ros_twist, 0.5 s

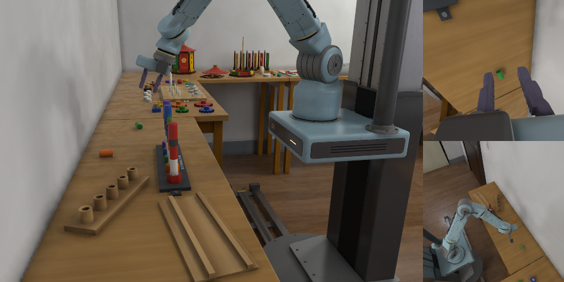R 581 -72 168, 36 0 -93, 93 0 36, 33. Base. Camera 595 1098 361, -16 -94 -30, -99 17 0

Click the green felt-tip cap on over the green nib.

twist: {linear: {x: 0.061, y: -0.186, z: -0.130}, angular: {x: -0.96, y: 0.47, z: 0.15}}
gripper: {position: 0.033}
cmd_vel: {linear: {x: 0.000, y: 0.000}, angular: {z: 0.000}}
